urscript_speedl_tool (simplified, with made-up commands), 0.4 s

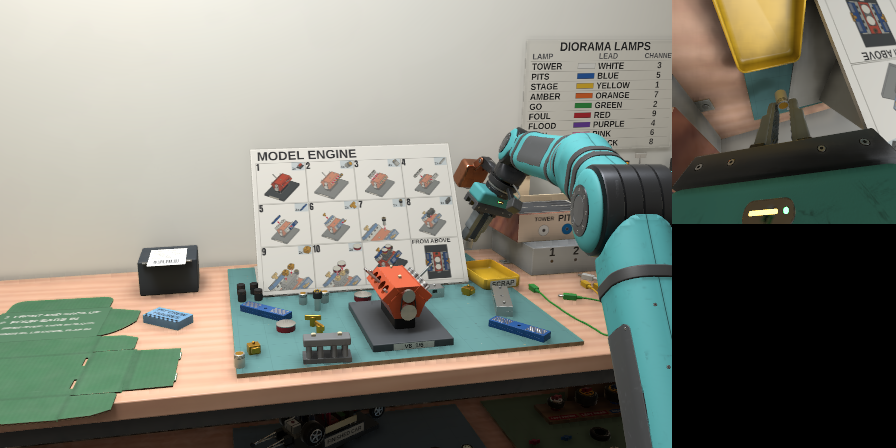R 303 388 1424, -42 88 23, -85 -29 -44, 16. Camera 473, 0 24 97, 100 1 0

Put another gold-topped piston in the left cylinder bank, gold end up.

speedl(in_tool([0.138, 0.034, -0.090, 0.16, 0.00, -0.04]), a=5)
rq_move(235)
